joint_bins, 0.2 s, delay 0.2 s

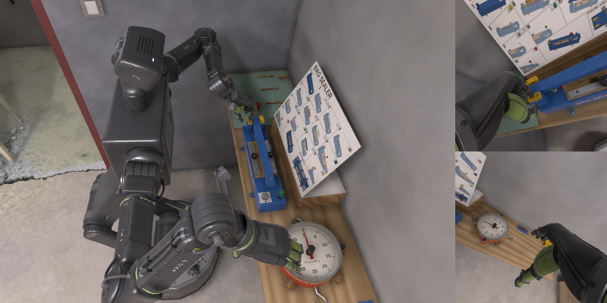R joints -9 100 62 93 98 -105 11, 340 -479 429, 0 0 -100, 100 0 0, 96, tips 15 -12 123, 21 106 124, 4 106 125, -13 107 122, -28 104 102. L joints 83 58 -85 144 48 -98 98, 380 201 126, 5 -1 -100, -96 -27 -5, 11, tips 15 -28 124, 15 -65 124, 7 -43 73, -10 -41 65, -22 -40 59. Torso joints 422. Base. Camera 232 -730 1095, 5 62 -79, 100 -5 3

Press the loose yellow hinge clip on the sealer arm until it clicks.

128 128 128 128 128 128 128 255 128 128 128 128 128 128 128 128 128 128 128 128 128 128 128 131 127 131 128 133 126 127 29 128 128 128 128 128 128 128 128 128 128 128 128 128 129 129 128 128 128 128
